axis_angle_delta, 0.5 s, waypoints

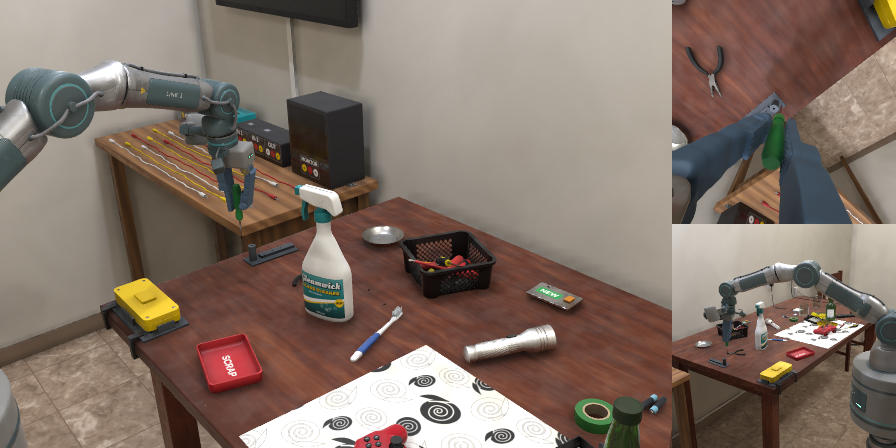R 683 -380 153, 12 -3 -99, 28 96 1, 17. Base. Camera -770 -752 780, 90 9 -42, 8 -100 -5

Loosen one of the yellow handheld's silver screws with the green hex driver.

position: -5.5 7.1 0.3; rotation: 0.00 0.01 -1.00 60.7; gripper: 0.0
base: 0.0 0.0 0.0
